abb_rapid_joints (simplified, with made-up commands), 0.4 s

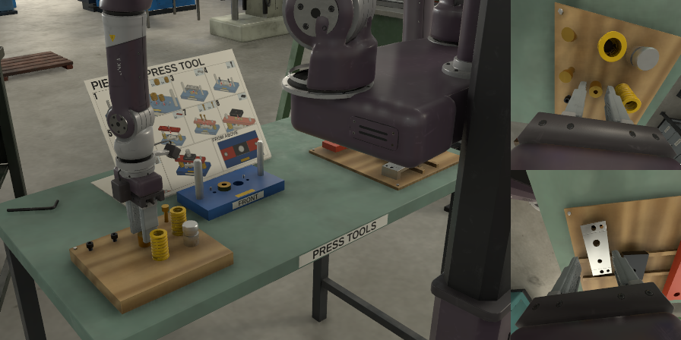R joints 39 41 54 95 -2 -10 52, 255 -344 38, 1 0 -100, 100 2 1, 58. L joints 22 62 20 95 0 4 66, 388 319 32, -1 0 -100, -100 5 1, 36. Torso joints 885. Base. Camera -466 813 594, 67 -61 -42, -68 -73 -2
T_ROB_R: MoveAbsJ [38.9,40.9,53.7,95.4,-1.7,-10.2,51.8], v10, fine, tool0;
T_ROB_R: g_MoveTo 58.0;
T_ROB_L: MoveAbsJ [21.7,62.1,19.9,94.7,-0.3,3.6,66.0], v10, fine, tool0;
T_ROB_L: g_MoveTo 35.6;
Set_torso [884.9];
Set_base [0.0,0.0,0.0];

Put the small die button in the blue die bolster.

T_ROB_L: MoveAbsJ [21.7,62.7,20.0,94.2,-0.5,3.3,66.2], v10, fine, tool0;
Set_base [0.1,0.0,0.0];
